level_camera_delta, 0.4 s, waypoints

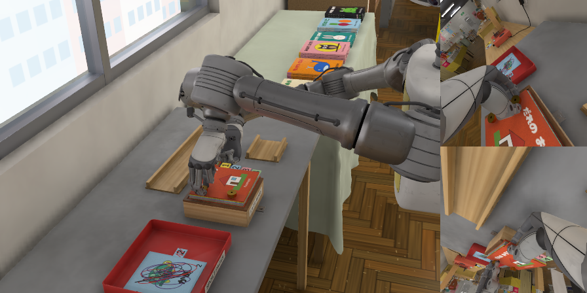R -51 748 1299, -33 -2 -94, 12 99 -7, 0, tips 18 44 132, 19 57 133, 7 48 68, -11 46 60. L -84 731 1150, 1 100 1, 38 -1 93, 17, tips 16 -34 134, 26 -67 135, 7 -67 135, -12 -46 60. Base. Camera 816, -3 47 88, 100 5 0

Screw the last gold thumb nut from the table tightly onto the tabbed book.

R500500499t509531483i504475486m500499500r500499501 L499499500500614500485t501486496i499508497m500506498r500500500 B500500500
